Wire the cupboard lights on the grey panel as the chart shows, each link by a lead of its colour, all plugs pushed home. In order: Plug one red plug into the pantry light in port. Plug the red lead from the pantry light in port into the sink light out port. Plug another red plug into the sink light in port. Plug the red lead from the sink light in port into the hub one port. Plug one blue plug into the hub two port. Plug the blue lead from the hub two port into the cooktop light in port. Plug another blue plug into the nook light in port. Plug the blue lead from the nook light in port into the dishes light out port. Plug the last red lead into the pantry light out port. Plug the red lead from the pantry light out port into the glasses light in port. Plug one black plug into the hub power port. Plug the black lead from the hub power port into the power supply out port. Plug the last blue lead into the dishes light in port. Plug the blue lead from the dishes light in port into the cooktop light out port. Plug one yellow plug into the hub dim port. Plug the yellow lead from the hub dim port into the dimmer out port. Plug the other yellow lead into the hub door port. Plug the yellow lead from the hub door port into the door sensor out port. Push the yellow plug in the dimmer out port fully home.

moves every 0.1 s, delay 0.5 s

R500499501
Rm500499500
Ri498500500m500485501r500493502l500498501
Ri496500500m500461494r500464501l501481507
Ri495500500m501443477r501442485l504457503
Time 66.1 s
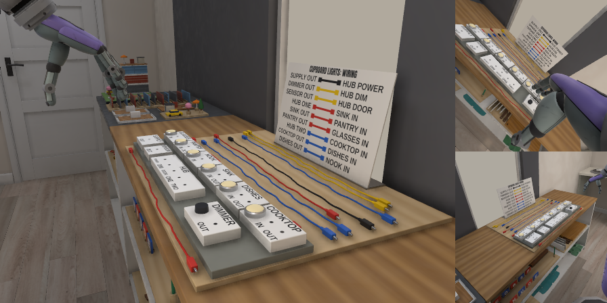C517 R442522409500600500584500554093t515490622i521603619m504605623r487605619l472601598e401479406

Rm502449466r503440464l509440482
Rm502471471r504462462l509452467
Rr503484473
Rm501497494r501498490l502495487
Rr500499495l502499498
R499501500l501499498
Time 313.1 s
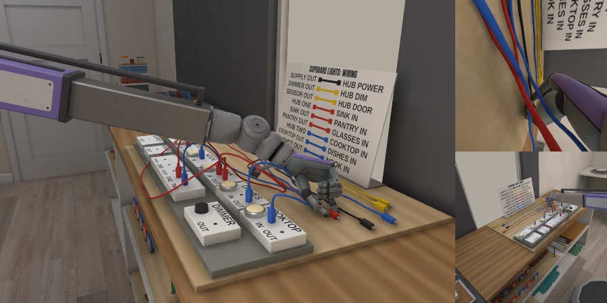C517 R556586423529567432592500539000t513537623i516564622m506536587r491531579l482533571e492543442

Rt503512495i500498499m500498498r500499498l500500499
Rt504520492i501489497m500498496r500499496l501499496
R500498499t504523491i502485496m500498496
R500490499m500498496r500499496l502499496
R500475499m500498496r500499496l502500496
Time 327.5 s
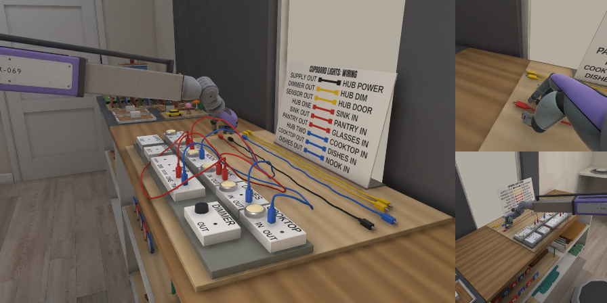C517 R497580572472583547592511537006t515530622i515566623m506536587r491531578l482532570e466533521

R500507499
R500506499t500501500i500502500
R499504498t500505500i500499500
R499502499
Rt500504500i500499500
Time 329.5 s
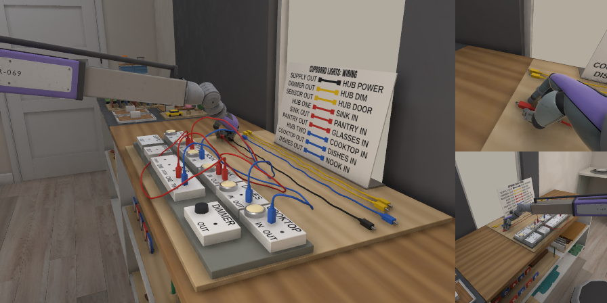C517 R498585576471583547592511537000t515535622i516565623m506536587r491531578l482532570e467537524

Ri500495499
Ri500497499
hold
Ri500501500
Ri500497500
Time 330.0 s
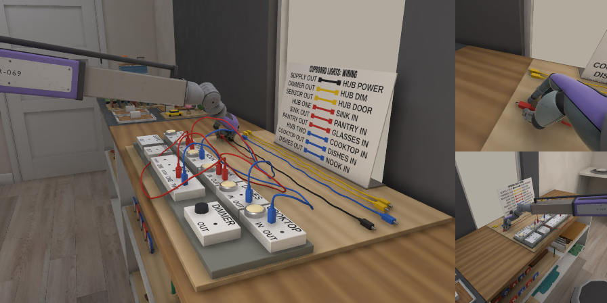C517 R498585576471583547592511537000t515535622i516565623m506536587r491531578l482532570e467537524

Rt500502499i499504500
Rt501514495i501491498m500499498r500499497l501500498
Rt504527487i504476492m500498496r500499496l502499496
Rt503523489i503478493m500498496r500499496
Rt502512495i501488497m500498496r500499496l502500496
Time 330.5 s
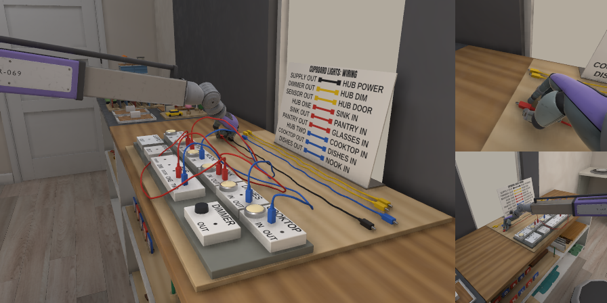C517 R497585576471583547592511537000t515535622i516564622m506536587r491531578l482532570e467537524

Rt501507498i499494499m500498496r500499496l502500496
Rt502509496i501492498m501498496r500499496l501499496
Rt502512495i501490497m501498496r500499496l500499496
Ri501489497m500499496r500499496l500499496
Rm500499496r500499496
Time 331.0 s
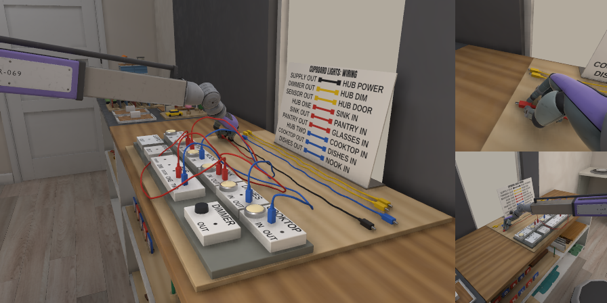C517 R497585576471583547592511537000t515541620i517562622m506535584r491530575l483531566e467537524

Rm500499496r500499496l501500498
Rt502513495m500499496r500500496l500501498
Rm500499496r500500496
R500494499m500499496
R500486498m500499496r500500497
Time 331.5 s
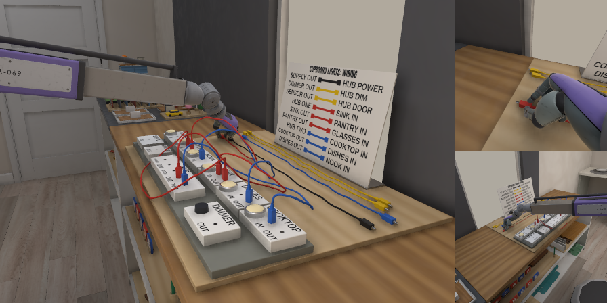C517 R497585576471583547592511537000t516540620i516562622m506534578r492528569l483530559e467537524

R495474496496499498500t501511496i501490498m500499496
R489464493490499495500t501506498i501495499m500500496
R481461491483498491500t501504499i501496499m500500498r500501498
R476465488477497488500t501506498i501494499
R472471487474496485500t501508497i501492498
R471474485472496484500t501509496i501490498
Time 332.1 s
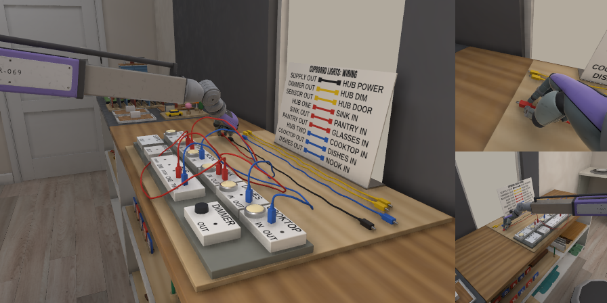C517 R497580575471584545592511538000t515541621i516563622m507532572r492528565l483531556e466532524

R469479485471496483500t502511495i502488497
R469483484470496483500t502512495i502487497
R468488484470495483500t502512495
R468493484470495483500i502486497
R468498484470494482500t502513494
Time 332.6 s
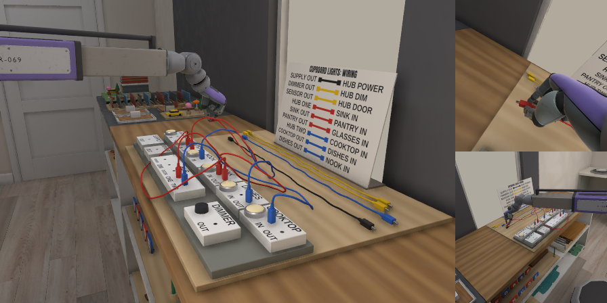C517 R486565568490599509592506539000t515541621i516563622m507532570r492529564l483531556e448513532

R467501484471494481500t502515494i502484496
R468504484472494482500
R469507483472495482500
R476513486477496485500t503517493i501487497
R483518490483497490500
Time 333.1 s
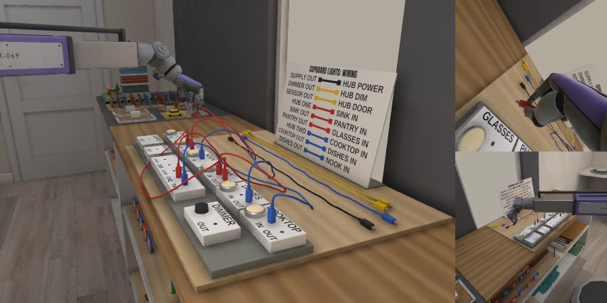C517 R471560559520590461589500545000t515541621i517562622m507532570r492529564l483531556e423512543

R491518494491498495500
R496513497496499498500t503515494i501489497m500500499
R499507498t503514495i501491498
Rt502510496i500497499
Rt502509497m500500501
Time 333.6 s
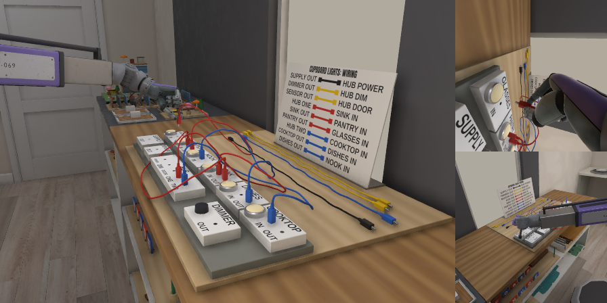C517 R459563552545559432585496553000t515540622i516561622m507532570r492529564l483531556e402528547

Rm500500502l501500502
Rr500501500
R500500498i501493499
R501503498t501509497r500500499
R501505497m500500499
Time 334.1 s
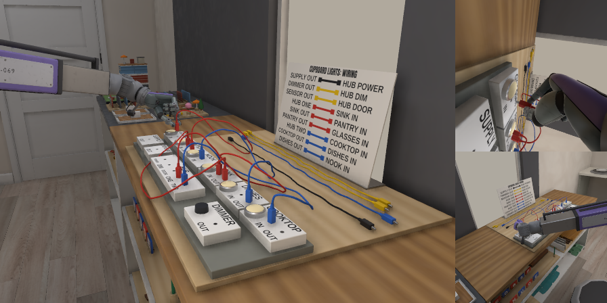C517 R458567551546555431584497554000t515540622i516563622m507532570r492529564l483531556e401532547

R501505498
R500505499
R500504499
R499504499
hold
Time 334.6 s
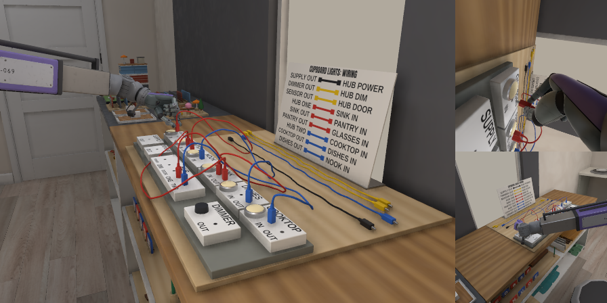C517 R458569551546555431584497554000t515541622i516563622m507532571r492529565l483531557e401533547

R500501499503500502500
R501500498510500507500t503511495i501491498r499500498l501500500
R501498497518500513500t503513494i501489497
R501497497523500517500t504515494i502487497m500500499
R502497496525500518500t504512495r500500498
